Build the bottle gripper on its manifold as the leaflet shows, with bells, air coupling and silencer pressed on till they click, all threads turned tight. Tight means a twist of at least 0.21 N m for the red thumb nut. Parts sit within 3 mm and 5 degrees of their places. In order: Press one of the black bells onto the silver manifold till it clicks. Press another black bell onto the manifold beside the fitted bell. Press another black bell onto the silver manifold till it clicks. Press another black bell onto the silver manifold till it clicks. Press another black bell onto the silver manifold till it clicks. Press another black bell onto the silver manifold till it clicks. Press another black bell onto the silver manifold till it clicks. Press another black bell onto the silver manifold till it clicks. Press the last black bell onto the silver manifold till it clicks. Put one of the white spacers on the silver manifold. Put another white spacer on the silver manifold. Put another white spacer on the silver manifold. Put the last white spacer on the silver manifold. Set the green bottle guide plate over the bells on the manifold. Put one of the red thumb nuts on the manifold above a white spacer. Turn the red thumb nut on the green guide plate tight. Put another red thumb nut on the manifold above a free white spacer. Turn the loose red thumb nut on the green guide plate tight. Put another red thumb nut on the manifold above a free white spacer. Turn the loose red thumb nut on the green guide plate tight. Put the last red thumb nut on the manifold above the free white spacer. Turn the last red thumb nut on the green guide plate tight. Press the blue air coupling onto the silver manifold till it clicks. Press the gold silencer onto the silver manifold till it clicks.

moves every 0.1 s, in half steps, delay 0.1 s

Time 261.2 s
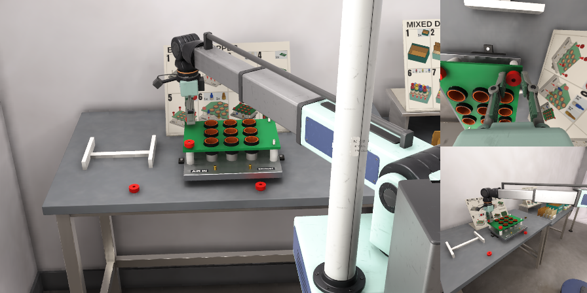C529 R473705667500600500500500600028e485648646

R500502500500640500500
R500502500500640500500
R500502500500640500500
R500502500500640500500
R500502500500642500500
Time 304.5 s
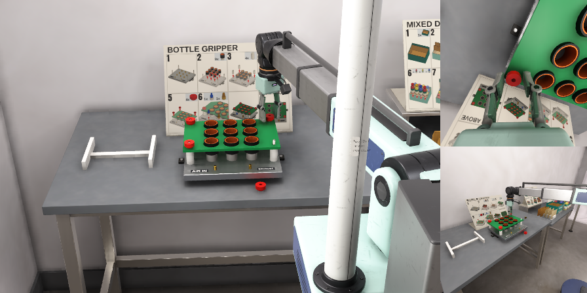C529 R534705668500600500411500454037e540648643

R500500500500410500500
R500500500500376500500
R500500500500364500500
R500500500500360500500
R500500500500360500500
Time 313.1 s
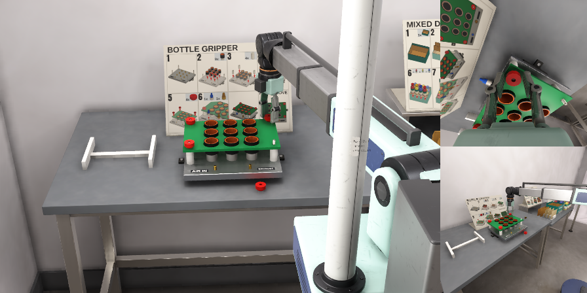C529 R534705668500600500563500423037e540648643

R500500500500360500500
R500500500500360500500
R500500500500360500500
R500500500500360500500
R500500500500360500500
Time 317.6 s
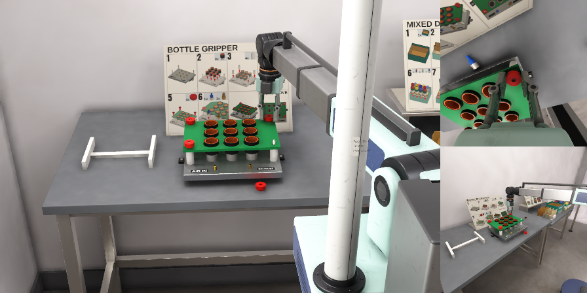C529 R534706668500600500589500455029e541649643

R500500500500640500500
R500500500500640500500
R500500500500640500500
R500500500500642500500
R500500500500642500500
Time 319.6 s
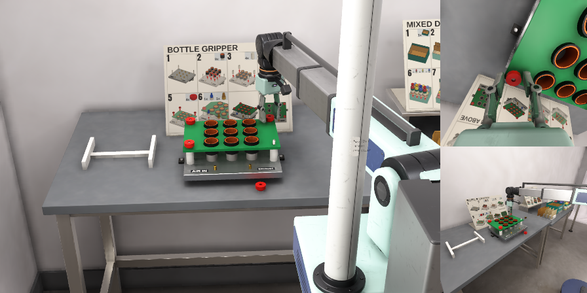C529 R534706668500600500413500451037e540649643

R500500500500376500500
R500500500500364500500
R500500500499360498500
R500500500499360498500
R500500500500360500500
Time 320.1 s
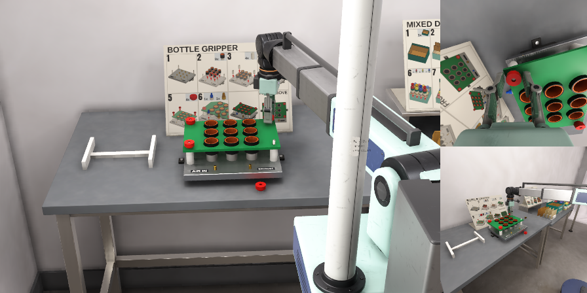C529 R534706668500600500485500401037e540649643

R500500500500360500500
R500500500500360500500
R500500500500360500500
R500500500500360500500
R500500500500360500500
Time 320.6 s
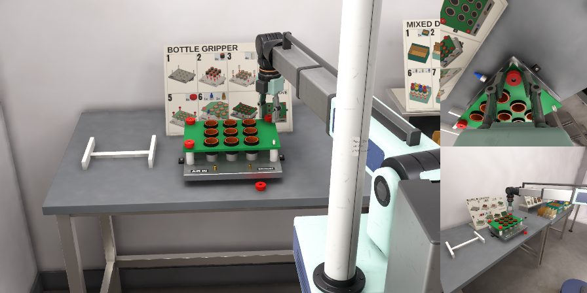C529 R534706668500600500578500437037e540649643

R500500500499360498500
R500500500499360498500
R500500500499360498500
R500500500500358500500
R500500500500358500500
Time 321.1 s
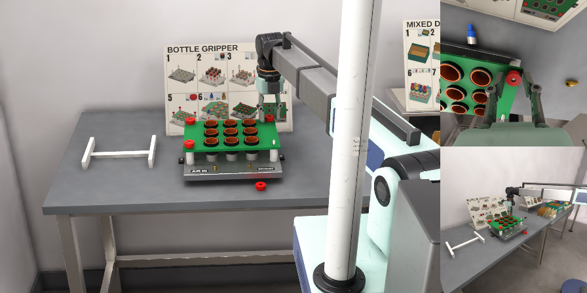C529 R534706668500600500593500536037e540649643

R500500500500360500500
R500500500500360500500
R500500500500360500500
R500500500500360500500
R500500500500360500500
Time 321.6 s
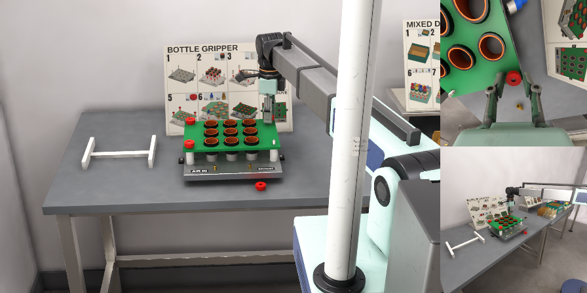C529 R534706668500600500516500599037e540649643

R500500500500360500500
R500500500499360498500
R500500500499360498500
R500500500500360500500
R500500500500360500500
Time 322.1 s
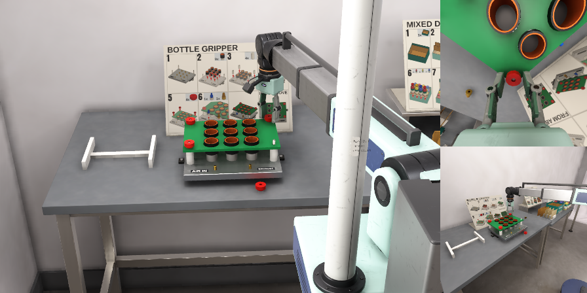C529 R534706668500600500423500563037e540649644

R500500500500368500500
R500500500500406500500
R500500500500450500500
hold
R500500500500496500481
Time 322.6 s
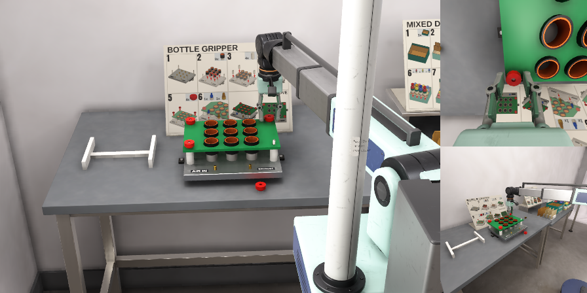C529 R534706668500600500400500496037e540649643

hold
hold
hold
hold
hold
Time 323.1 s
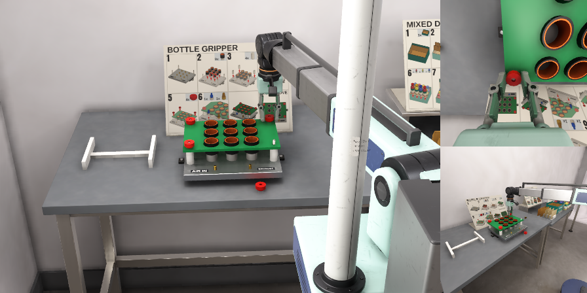C529 R534706668500600500400500495029e540649643

R500500500500508500500
R500500500500548500500
R500500500500592500500
R500500500500624500500
R500500500500636500500
R500500500500640500500
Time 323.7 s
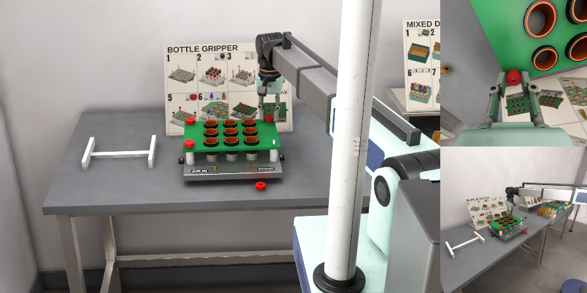C529 R534706668500600500407500537029e540649643

R500500500500640500500
R500500500500640500500
R500500500500640500500
R500500500500640500500
R500500500500640500500
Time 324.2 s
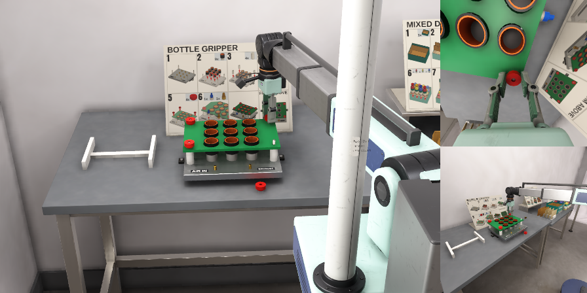C529 R534706668500600500485500599029e540649644

R500500500500640500500
R500500500500640500500
R500500500502640499500
R500500500502640499500
R500500500500642500500
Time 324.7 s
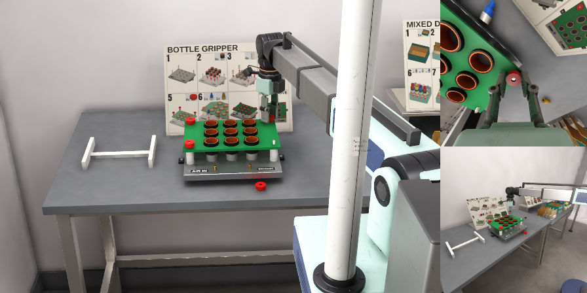C529 R534706668500600500577500563029e540649644

R500500500500642500500
R500500500502640499500
R500500500500640500500
R500500500500640500500
R500500500500640500500
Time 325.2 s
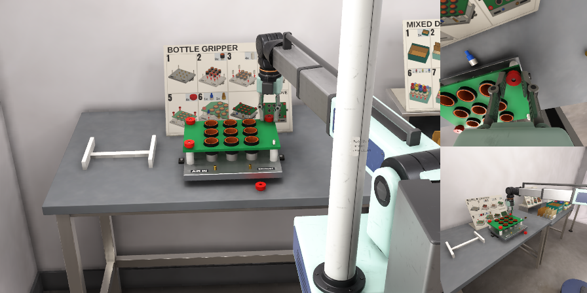C529 R534706668500600500594500465029e541649643

R500500500500640500500
R500500500500640500500
R500500500500640500500
R500500500500642500500
R500500500500642500500
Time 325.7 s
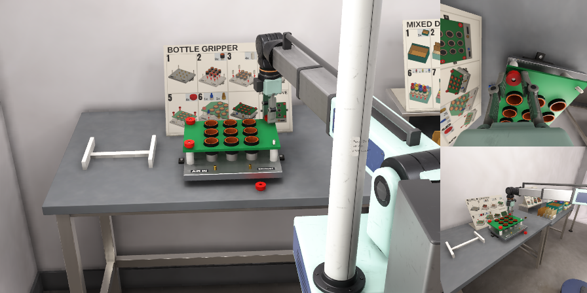C529 R534706668500600500517500401029e540649643

R500500500500640500500
R500500500500640500500
R500500500500632500500
R500500500500594500500
R500500500500550500500
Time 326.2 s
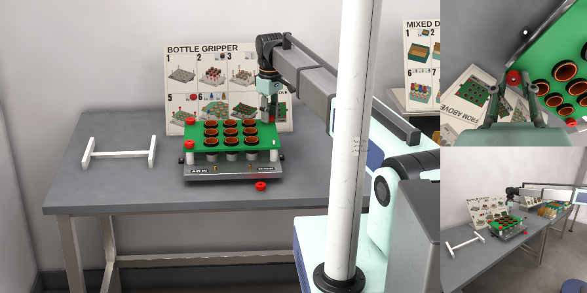C529 R534706668500600500424500436029e540649643

hold
hold
hold
R500500500500500500510
R500500500500500500508
hold
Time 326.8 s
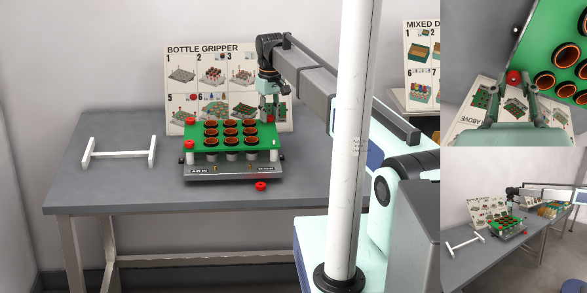C529 R534706668500600500411500454029e540649643

hold
R500500500500492500500
R500500500500458500500
R500500500500416500500
R500500500500386500500
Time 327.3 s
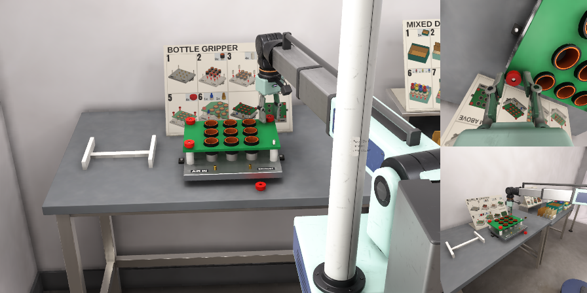C529 R534706668500600500415500448037e540649643

R500500500500374500500
R500500500500372500500
R500500500500372500500
R500500500500372500500
R500500500500372500500
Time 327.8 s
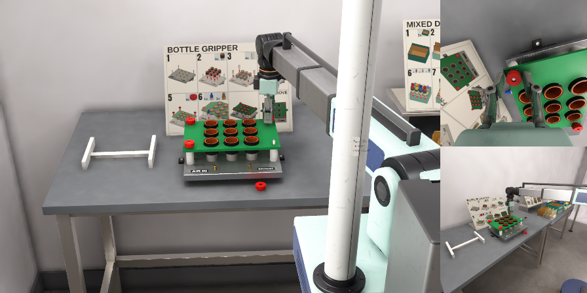C529 R534706668500600500487500401037e540649643

R500500500499370498500
R500500500499370498500
R500500500500370500500
R500500500500372500500
R500500500500372500500
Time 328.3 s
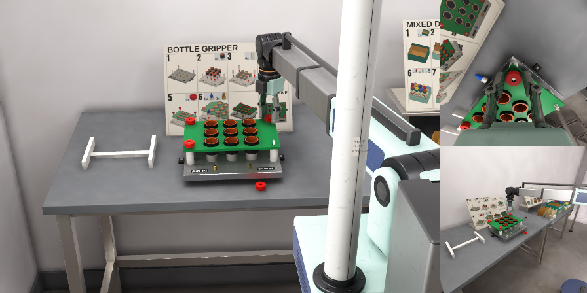C529 R534706668500600500574500433037e540649643

R500500500500372500500
R500500500500372500500
R500500500500378500500
R500500500499414498500
R500500500499454498500
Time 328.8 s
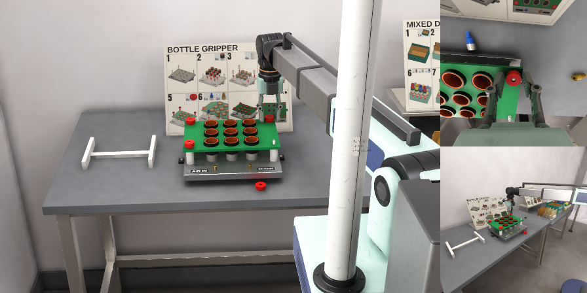C529 R534706668500600500598500521037e540649643

hold
R500500500500496500481
hold
hold
hold
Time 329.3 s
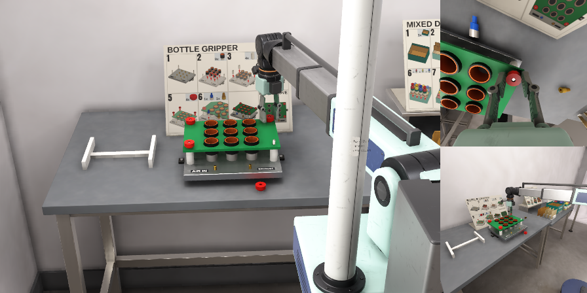C529 R534706668500600500591500541029e540649644

R500500500500508500500
R500500500500542500500
R500500500500582500500
R500500500500610500500
R500500500500620500500
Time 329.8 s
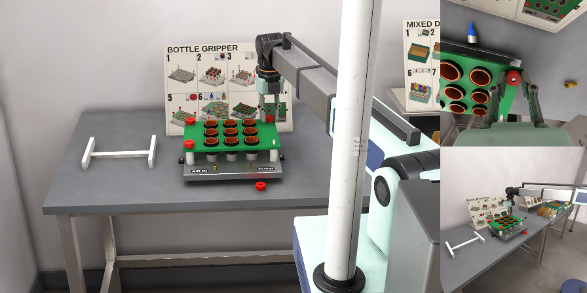C529 R534706668500600500598500521029e540649644

R500500500500622500500
R500500500500624500500
R500500500500624500500
R500500500500624500500
R500500500502624499500
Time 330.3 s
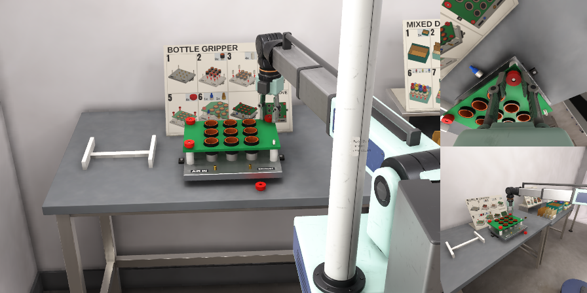C529 R534706668500600500577500436029e540649644

R500500500502624499500
R500500500500624500500
R500500500500624500500
R500500500500624500500
R500500500500618500500
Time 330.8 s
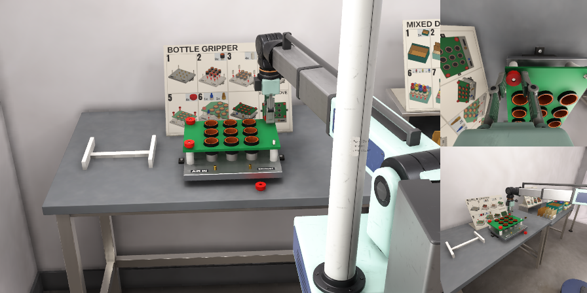C529 R534706668500600500496500400029e540649644

R500500500500584500500
R500500500500548500500
hold
hold
hold
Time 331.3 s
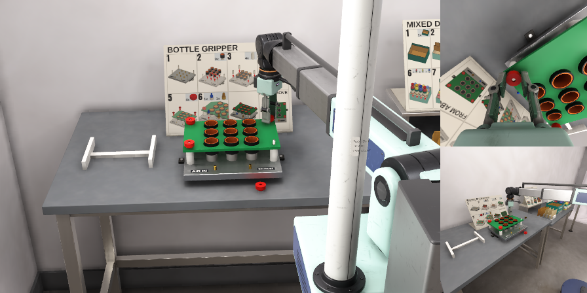C529 R534706668500600500445500417029e540649644

R500500500500502500510
hold
hold
hold
R500498500
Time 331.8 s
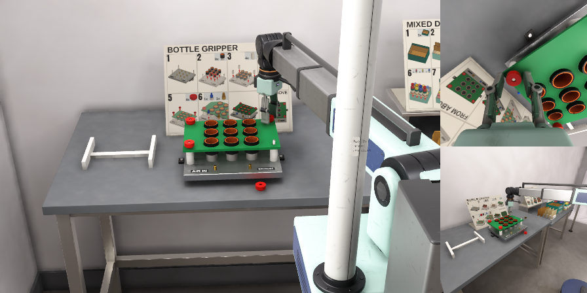C529 R534706668500600500444500417039e540649644

R500478500
R499458496500494500500
R496444474500470500500
R492448451500446500500
R489466435500432500500
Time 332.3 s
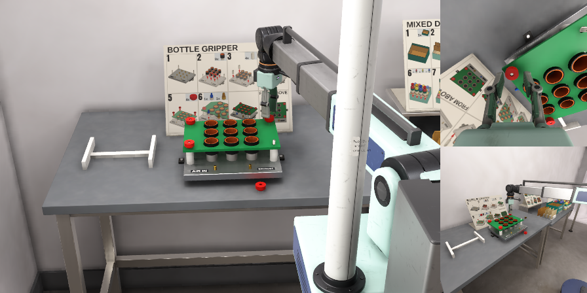C529 R534699665500600500452500412039e540644643

R488486428500430500503
R487502424500428500500
R486506417500424500504
R485508410500418500500
R484510408500416500500
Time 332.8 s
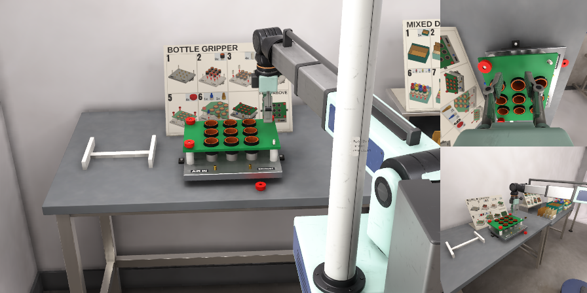C529 R531697649500600500504500400043e538641627

R484512408500416500500
R484512408500416500503
R485510407499414498500
R485510407497414500500
R486512411497418500500
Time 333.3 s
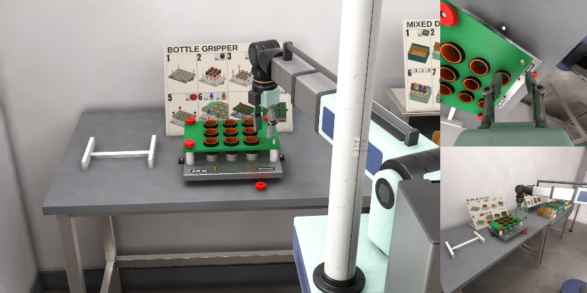C529 R527699629500600501563500422046e536643607

R484514415498422501500
R487516424500428500500
R489524433500432500503
R491550441500432500500
R492576448500432500500
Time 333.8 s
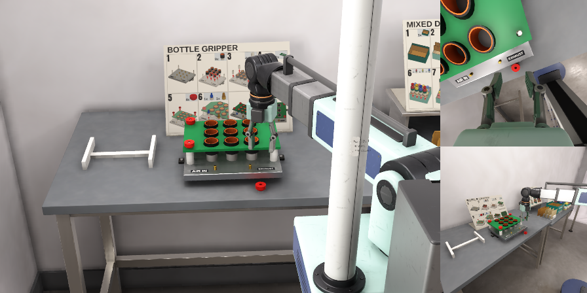C529 R524703612500600500595500468049e534646590

R493584464498444501500
R496574483500460500500
R499546496
R502522499500492500500
hold
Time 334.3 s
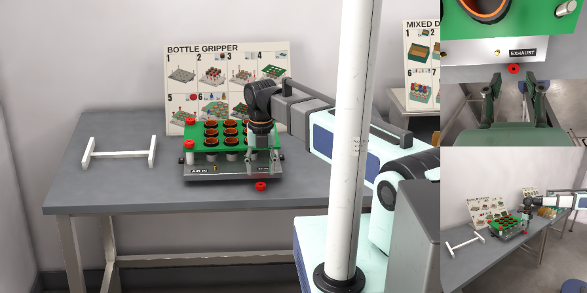C529 R523718607500600500600500500049e533658584

hold
hold
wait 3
R498518501
R498534501
R500552500
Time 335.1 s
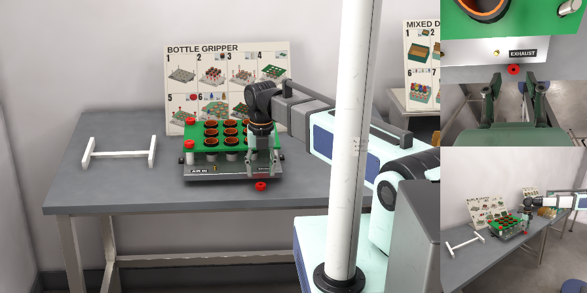C529 R523719606500600500600500500049e534659584

R500556500
R500548500
R500532500
hold
R500506500500500500469
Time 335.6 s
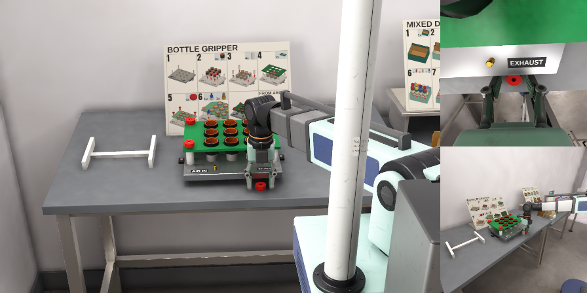C529 R523729607500600500600500500049e533668584

R500500500
hold
hold
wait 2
R500496500500498500500
R500476500500490500500
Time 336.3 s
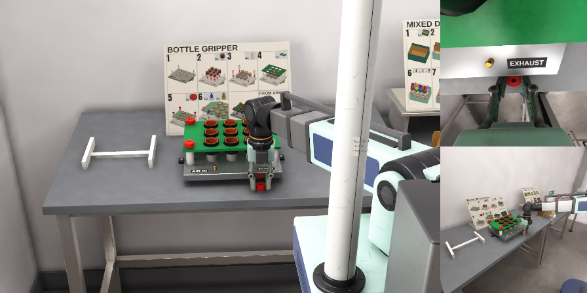C529 R523729606500600500600500500028e533668584

R500452500500478500500
R500432500500458500500
R500424500500440500500
R501424502499424498500
R502428506499414498500
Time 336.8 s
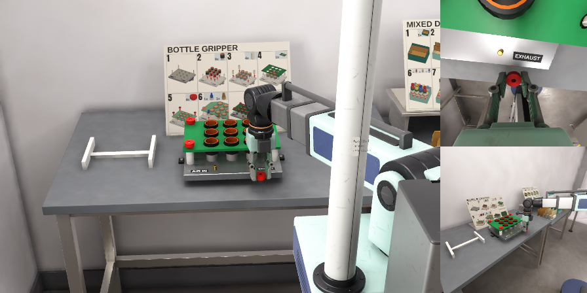C529 R523719607500600500598500522028e534660584

R505440512500412500500
R506454516500414500500
R509468519500418500500
R510478521500418500500
R510484523500418500500
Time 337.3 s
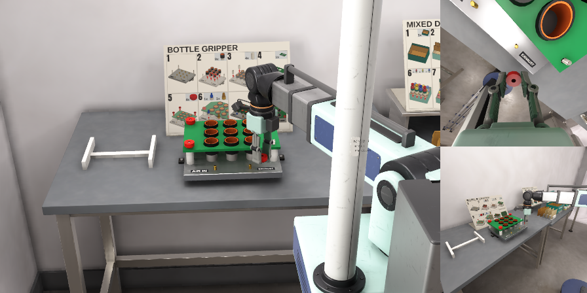C529 R524707609500600500566500575028e534650586

R511488525500416500500
R512490526500416500500
R514490528500414500500
R514490528500414500500
R512490526500414500500
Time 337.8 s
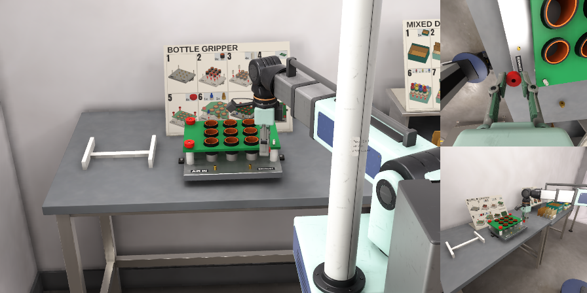C529 R527704614500600500510500600028e536647591

R512492526502414499500
R512490526502414499500
R512490526500414500500
R511490528500414500500
R511490528500414500500
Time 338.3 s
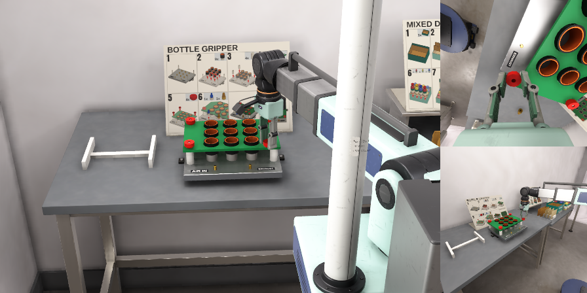C529 R529702620500600500448500585028e538645597

R512490526500414500500
R512490526500414500500
R514490528500414500500
R514490528500416500500
R512494526500418500500
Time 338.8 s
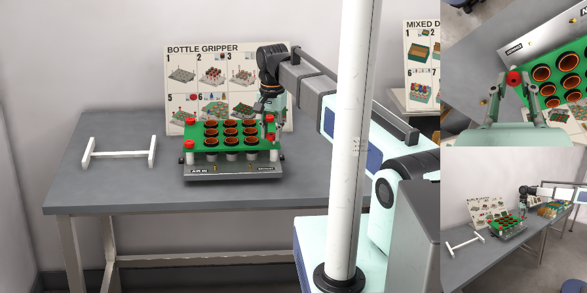C529 R532700626500600500407500537028e540644602

R510504521500432500500
R506516516500450500500
R504516507502472499500
R503510503
R500502500500496500500
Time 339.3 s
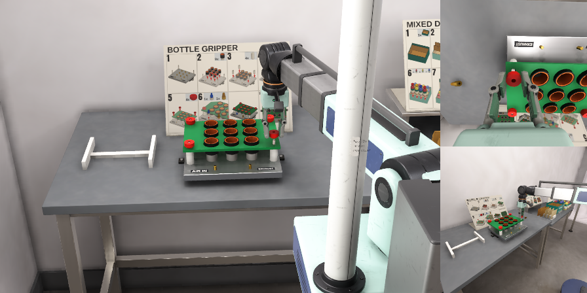C529 R534701630500600500400500492028e542645606

R500500500
hold
hold
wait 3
R500506500
R500512500
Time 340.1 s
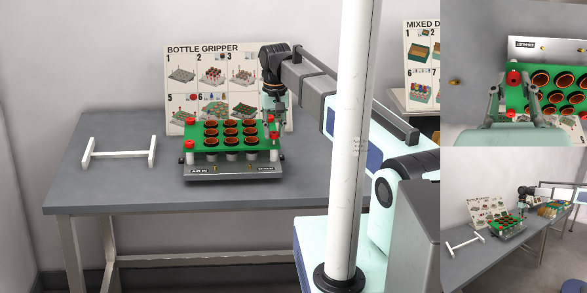C529 R534701630500600500401500490028e542645606

R500516500
R500516500
hold
R500508500
hold
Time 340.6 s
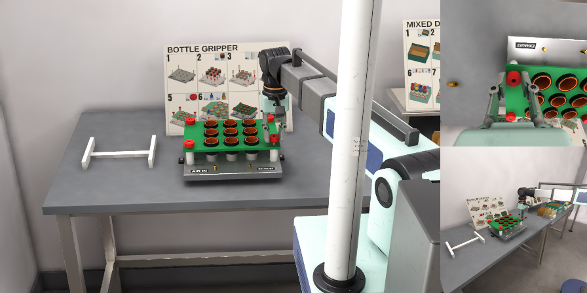C529 R534704630500600500401500490028e542647606

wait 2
R500504500
R500508500500508500500
R500508500500546500500
R500504500500590500500
R500502503500624500500
